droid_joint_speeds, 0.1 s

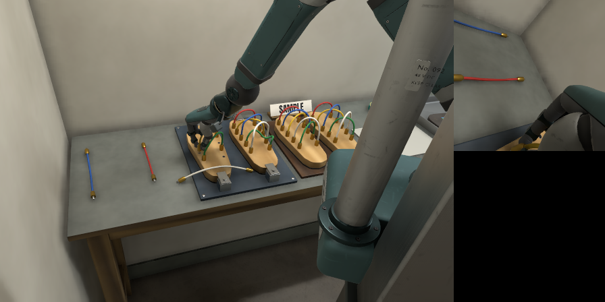R joints -67 42 112 -11 -3, 266 517 54, 3 -1 -100, 35 94 0, 0, tips 14 37 124, 16 57 125, 7 45 63. Torso joints 683. Base. Camera -437 279 612, 77 18 -61, 27 -96 6

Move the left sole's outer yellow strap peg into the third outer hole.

[0.01, -0.01, 0.05, -0.19, -0.16, 1.00, 0.000, 0.000, 0.000, 0.000, 0.000, 0.000, 0.000, 0.000, 0.000, 0.000, 0.000, 0.000, 0.00]
